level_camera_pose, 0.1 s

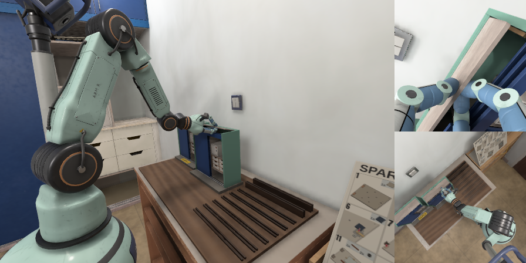R 71 172 863, 81 29 51, -24 96 -15, 0, tips 0 -10 147, 5 5 146, -6 5 145. Base. Camera 476, -2 21 98, 100 8 0
R518543466581529551476596485000t500500500i500500500m500500500 B500500500

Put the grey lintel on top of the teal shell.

R518543466577541549465591479024t500524485i475483477m525484479
